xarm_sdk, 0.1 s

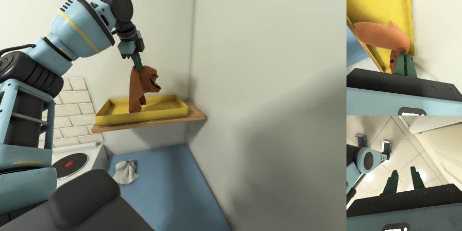R 62 -284 550, 0 0 -100, 35 -94 0, 32. L 460 508 1445, 49 27 -83, 76 32 56, 4. Base. Head 36 26. Camera 87 53 1473, 73 52 -44, 58 -81 0
right.set_servo_cartesian([62.1, -284.5, 550.2, 179.9, 0.3, 20.3])
right.set_gripper_position(246)
left.set_servo_cartesian([459.7, 508.2, 1445.2, 145.8, -3.1, 114.6])
left.set_gripper_position(28)
base.move(0.0, 0.0, 0.0)
head.move(35.6, 25.8)

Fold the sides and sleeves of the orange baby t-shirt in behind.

right.set_servo_cartesian([61.9, -284.4, 550.0, 179.9, 0.3, 20.3])
left.set_servo_cartesian([459.6, 508.4, 1445.3, 145.7, -3.1, 114.6])
left.set_gripper_position(13)
base.move(-6.8, -3.2, 0.0)
head.move(35.5, 25.8)
